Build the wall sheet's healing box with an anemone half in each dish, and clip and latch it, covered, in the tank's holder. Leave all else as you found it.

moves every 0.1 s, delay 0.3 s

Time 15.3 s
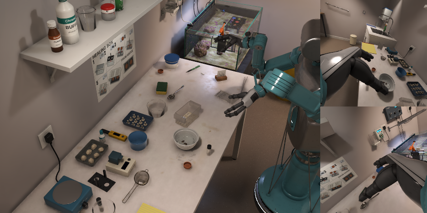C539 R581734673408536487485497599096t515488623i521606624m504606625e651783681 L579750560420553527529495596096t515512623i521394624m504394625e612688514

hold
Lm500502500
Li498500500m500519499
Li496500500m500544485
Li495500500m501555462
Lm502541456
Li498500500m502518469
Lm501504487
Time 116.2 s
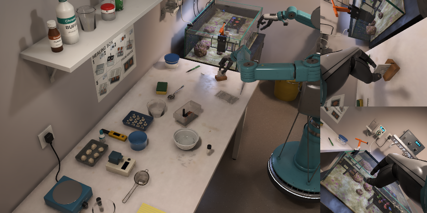C539 R674771799457589515416454529004t515533624i516561625m507543574e781761766 L598804715456589487528500404013t515473624i515434625m507456574e616749626

hold
hold
Lt500494500i500505500
hold
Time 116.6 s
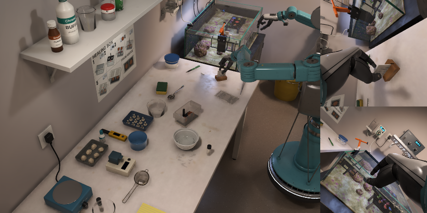C539 R674771799457589515416454529004t515533624i516561625m507543574e781761766 L598804715456589487528500404013t515473624i515434625m507456574e616749626

Li500505500
Lt500496500i500505500
Lt500496500i501505500
Lt500496500i501505500
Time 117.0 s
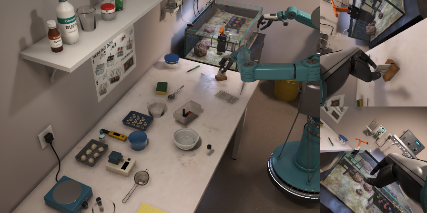C539 R674771799457589515416454529004t515533624i516561625m507543574e781761766 L598804715456589487528500404006t515468624i515438625m507456574e616749626

Lt500496500i501506500
Lt500496500
Lt500496500i501505500
Lt499496500
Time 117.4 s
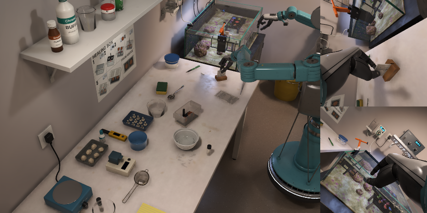C539 R674771799457589515416454529004t515533624i516561625m507543574e781761766 L598804715456589487528500404000t515464624i516443626m507456574e616749626

Lt500497499i500505498
Lt501494497i501508496m500500497
L500497500t501493497i501508497
L500492500t501491497i501508497m500500497
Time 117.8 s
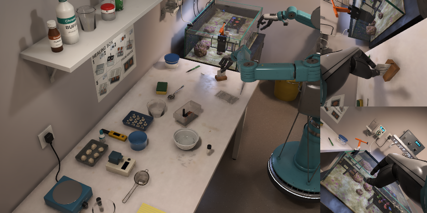C539 R674771799457589515416454529004t515533624i516561625m507543574e781761766 L598804715456589487528500404000t515461625i517447626m507456574e616749626

L500483500i501508498m500500497
L500474500t501492498m500500497
L500465500m500500497e496480499
L500459500e497476500
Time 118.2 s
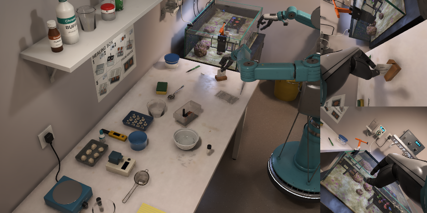C539 R674771799457589515416454529004t515533624i516561625m507543574e781761766 L598802715456589487528500404000t515461624i516448625m507456571e616748626

L499462500m500500497
L500472500
L500484500
Lm500500497
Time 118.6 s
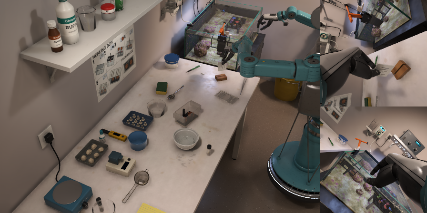C539 R674771799457589515416454529004t515533624i516561625m507543574e781761766 L598786715456589488528501404000t515461624i516448626m507456568e614741626

hold
hold
hold
hold
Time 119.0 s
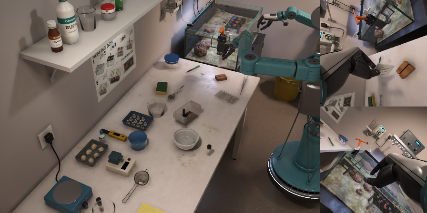C539 R674771799457589515416454529004t515533624i516561625m507543574e781761766 L598780715456589488528500404000t515461624i516448626m507456564e614737626

B500502500
B500509500
R499500500 B501519500
B501530501
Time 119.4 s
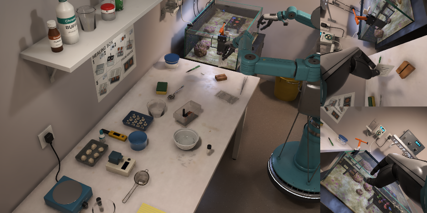C539 R674771799457589515416454529004t515533624i516561625m507543574e781761766 L598780715456589487528500404000t515461624i516448626m507456563e614737626

B501540501
B502548501
B502554501
B502558501
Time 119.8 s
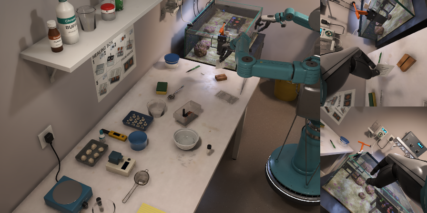C539 R665772790457589515416454529004t515533624i516561625m507543574e773761756 L590781705456589487528500404000t515461624i516448626m507456563e606737616

B503562501
B503564501
B502565501
B502564502
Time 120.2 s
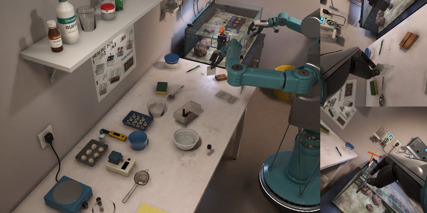C539 R648771770456589515416454529004t515533624i516561625m507543574e755761737 L572780685456589487529500404000t515461624i516448626m507456563e589737596

B502561502
B502556501
B502549501
B502542501
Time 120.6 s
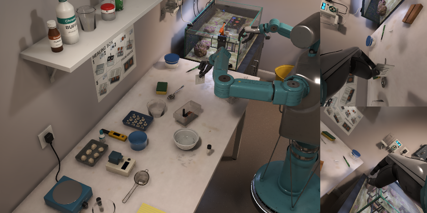C539 R630771750457589515416454529004t515533624i516561625m507543574e740761720 L555780665457589487529500404000t515461624i516448626m507456563e574737579

B502534501
B501525500
B501515500
hold
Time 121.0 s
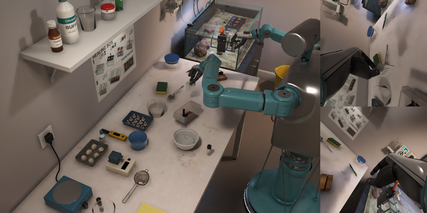C539 R614771732457589515416454528004t515533624i516561625m507543574e722761701 L540781647457589487529500404000t515461624i516448626m507456563e557737558

hold
hold
hold
hold
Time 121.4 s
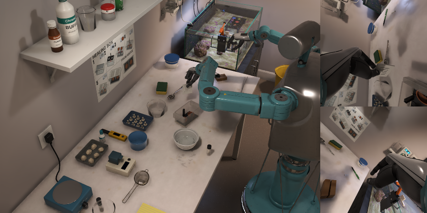C539 R612772730457589514416454528004t515533624i516561625m507543574e720761698 L537781644457589487529500404000t515461624i516448626m507456563e555737555

hold
L500500499500501500500
L500500495500505500500
L500499490501509500500
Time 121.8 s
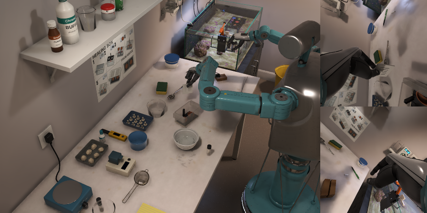C539 R612771730457589514416454528004t515533624i516561625m507543574e720761698 L537781644457589487529500404000t515461624i516448626m507456563e555737555

L501499486502513500500
L500499483502516500500
L500499482501517499500
L500500482501518499500
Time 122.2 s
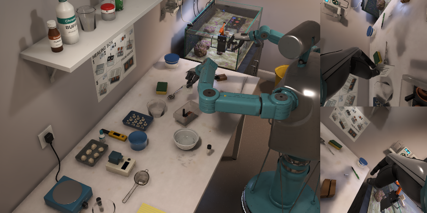C539 R612771730456589514416454528004t515533624i516561625m507543574e720761698 L537780642455589492520501402000t515461624i516448626m507456563e554737551

L500500482501518499500
L499500481501517499500
L499500482501517499500
L500500482502517499500
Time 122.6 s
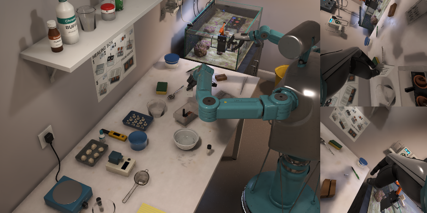C539 R612771730456589514416454528004t515533624i516561625m507543574e720761698 L537780634455589505494503400000t515461624i516448626m507456563e552738538

L499501482502517499500
L499501482501517499500
L499502482501517499500e503500484
L499504482501518499500
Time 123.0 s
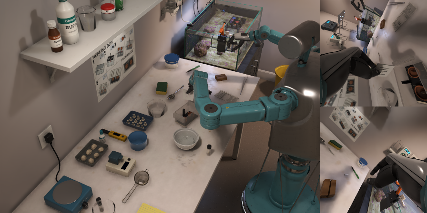C539 R612771730456589514416454528004t515533624i516561625m507543574e720761698 L537780626460590520466506406000t515461624i516448626m507456563e553738523

L498505482501518499500
L499506483501517499500
L499506487500513499500
L500504492500509499500
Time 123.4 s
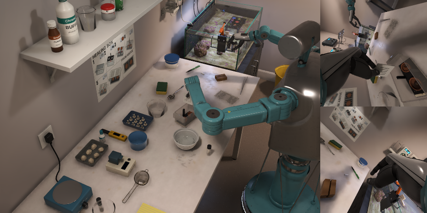C539 R612772730456589514416454528004t515533624i516561625m507543574e720761698 L537781620467590530446508416000t515461624i516448626m507456563e554739518

L500502496
L500501499500501500500
L500500500
hold
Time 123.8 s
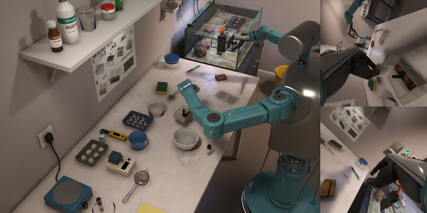C539 R612771730456589514416454528004t515533624i516561625m507543574e720761698 L537783615474590536433510427000t515461624i516448626m507456563e555742515

hold
L500503499501500499500
L499507498503500499500
L499511499
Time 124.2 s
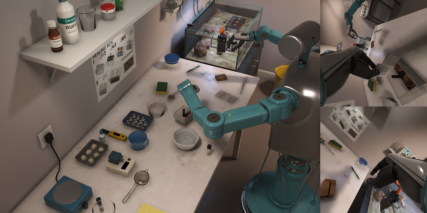C539 R612771730457589514416454528004t515533624i516561625m507543574e720761698 L537783615474590536433510427000t515461624i516448626m507456563e555742515

L499514500
L500515500
L500515500
L500515500
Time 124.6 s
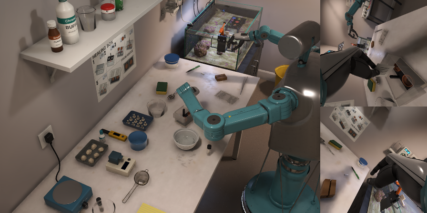C539 R612771730456589514416454528004t515533624i516561625m507543574e720761698 L537787615475589538433512427000t515461624i516448626m507456563e555744514

L500516500
L500517500e501503501
L500517500
L500517500
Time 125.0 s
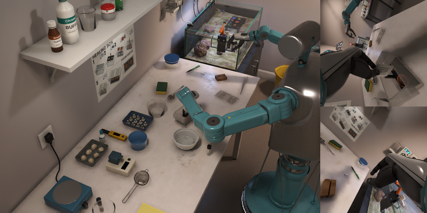C539 R612771730457589514416454528004t515533624i516561625m507543574e720761698 L537793615475589538433512427000t515461624i516448626m507456563e556746515

L501517500
L501512500
L500508500
hold
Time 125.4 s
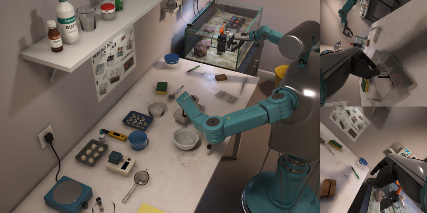C539 R612772730457589514416454528004t515533624i516561625m507543574e720761698 L537802615475589538433512427000t515461624i516448626m507456563e556749516

hold
hold
Lt501496499i501504499
Lt500501500i500501500
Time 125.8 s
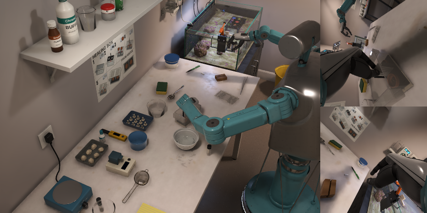C539 R612771730456589514416454528004t515533624i516561625m507543574e720761698 L537803615475589538433512427000t515461624i516448626m507456563e556750516

L500501500i500499500
Lt500502500i500498500
Lt500502500i499497500
Lt501502500i499493501
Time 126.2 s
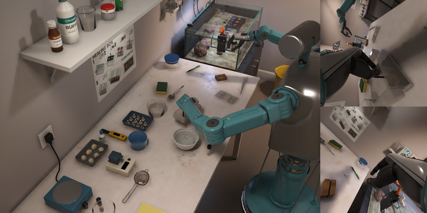C539 R612771730456589514416454528004t515533624i516561625m507543574e720761698 L537803615475589538433512427000t515462625i516447626m507456563e556750516

Lt500506499i498488499m500501504
Li498486499m500500506
Lt500503500i499493499m500499506
Lt500499500i500498500m500500505
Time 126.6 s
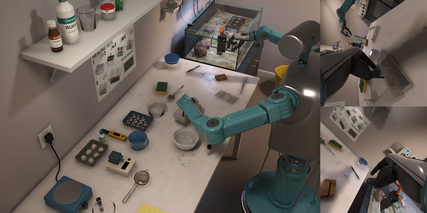C539 R612772730457589514416454528004t515533624i516561625m507543574e720761698 L537804614475589538433512427001t515466625i516444627m507456564e556750516

L500497500i500502500m499500505
L500493499t500499500m500501504
L501486497m500500502
L503478496m500500501
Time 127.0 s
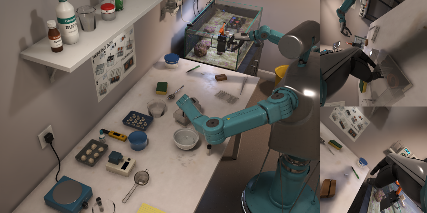C539 R612771730456589514416454528004t515533624i516561625m507543574e720761698 L537804615475589538433512427007t515468624i515437626m507456571e556750516

L504476495
L503481496
L502488497
hold
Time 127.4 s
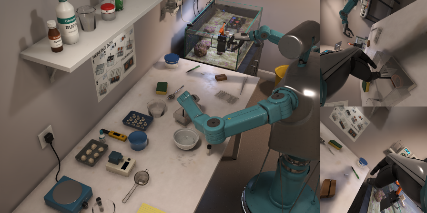C539 R612771730456589514416454528004t515533624i516561625m507543574e720761698 L538795613475589538433512427006t515468624i515438625m506457574e556747513

hold
hold
hold
L500500500
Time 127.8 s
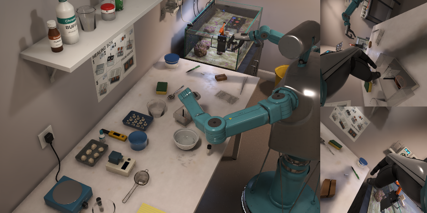C539 R612771730456589514416454528004t515533624i516561625m507543574e720761698 L538792612475589538433512427006t515468624i515438625m506457574e557746512

hold
hold
Rt500499501i500502501
Rt500489502i500513502m499501511
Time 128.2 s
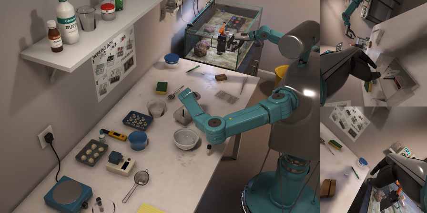C539 R612771730457589514416454528004t515533624i516561625m507543574e720761698 L538792612475589538433512427006t515468624i515438625m506457574e557746512

Rt500474502i502528502m498510531
Rt500463499i503533500m496538547
Rt500467497i503528497m497559537
Rt500478496i504518496m500552518
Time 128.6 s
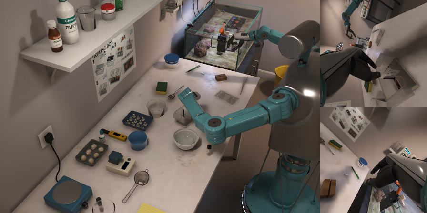C539 R612771730456589514416454528022t515522626i516575628m506544588e720761698 L538792612475589538433512427006t515468624i515438625m506457574e557746512

Rm501525502
Rm501510499
hold
Rm500503500
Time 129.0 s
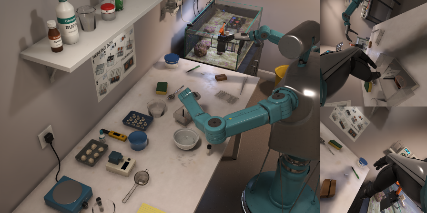C539 R612771730457589514416454528096t515489623i520604624m504602626e720761698 L538792612475589538433512427006t515468624i515438625m506457574e557746512

hold
hold
R498504491500495498500t500505501i500496501m500495500 L497497498500495498500
R497509481499490496500 L493494496500490496500
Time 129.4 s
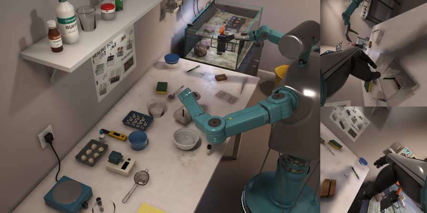C539 R612771730456589514416454528096t515488623i521605624m504606625e720761698 L538792612475589538433512427006t515468624i515438625m506457574e557746512

R496513474499487495500i500497501 L491491493500486494500e502491490
R495515469499485494500t500501501 L489489493501484493500
R494514467500483493500 L488489492501483493500
R494513466501483493500 L488489492501483493500
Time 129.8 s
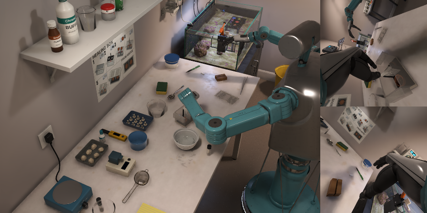C539 R611775723459591509411459518094t515492624i521602625m504602625e719761698 L536790610475590535443515419006t515468624i515438625m506457574e557744510

R494513466501483493500 L488489492502483493500
R494513467501483493500 L489489492503482493500
R494514467501484493500 L489490491503482493500
R494513467502484493500 L488489491502483493500
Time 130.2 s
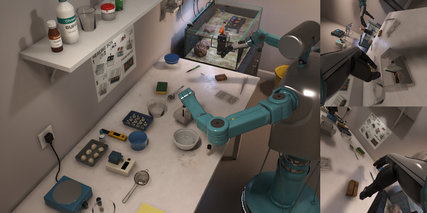C539 R609780709467594501406467498094t515492624i521602625m504601625e716762698 L531786607476592530464521409006t515468624i515438625m506457574e558742506

R494513466502483493500 L488489492502483493500
R493513466502483493500 L488489492503483493500
R493513466502484493500 L488489492503483493500
R494513466502484493500 L488489491503482494500
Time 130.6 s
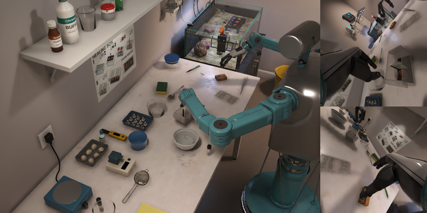C539 R606787693478598496407478470094t515492624i521602625m504601625e706765698 L526781603479594527495527404006t515468624i515438625m506457574e560739501

R494515466502483493500 L489490491503482494500
R494518466502483493500 L489490492504483494500
R494521466503484494500 L488489491505483494500
R494523467504484495500 L489490491504483494500
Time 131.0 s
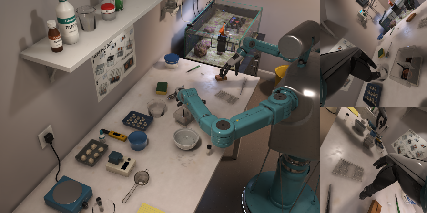C539 R604792680488599496414488450094t515492624i521602625m504601625e698767697 L521777600481595526520530407006t515468624i515438625m506457574e561737499

R495518474503487496500 L492492494503487496500
R497512483502492497500 L494495496502491497500
R499506492 L497497498e501496498
R500502497500499500500 L499499499501499500500
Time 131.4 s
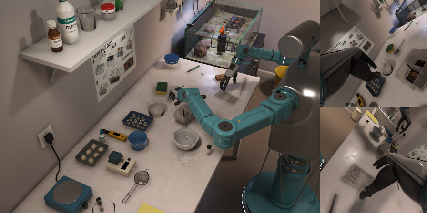C539 R601802665499600499429498430094t515492624i521602625m504601625e685771693 L516772596483595528546533417006t515468624i515438625m506457574e563736496

hold
R500500500500500500500
hold
hold
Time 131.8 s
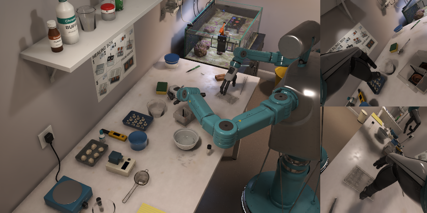C539 R601804663500600500432500427094t515492624i521602625m504601625e684771692 L515771596483594528550533420006t515468624i515438625m506457574e563735495

R498507501500499500500
R497515502
R496521502500498500500
R497522502
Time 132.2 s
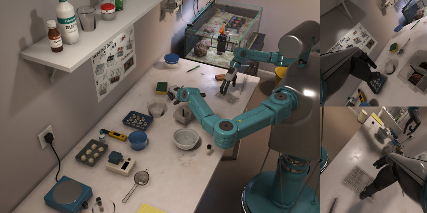C539 R601804663500600500432500427094t515492624i521602625m504601625e684771692 L515771596483594528550533420006t515468624i515438625m506457574e563735495

R498521501500499500500
R499517500
R500512500
R500507500
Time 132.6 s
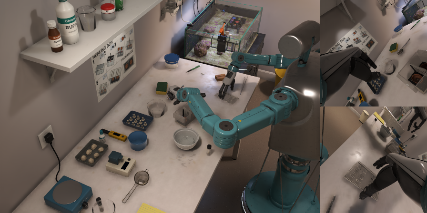C539 R599814664500600500433500425094t515492624i521602625m504601625e683775690 L515771596483594528550533420006t515468624i515438625m506457574e563735495

R500504500
hold
hold
hold
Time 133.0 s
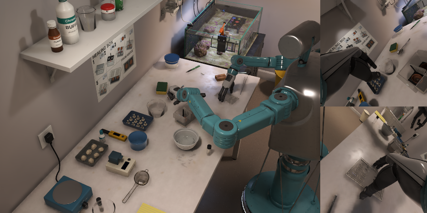C539 R599817664500600500433500425094t515492624i521602625m504601625e683776689 L515771596483594528549533420006t515468624i515438625m506457574e563735495

hold
R500501500t500504500i500493500m500494500
R500503500500500500500t500510500i500488500m500488500
Rt500511500i500488500m500487501
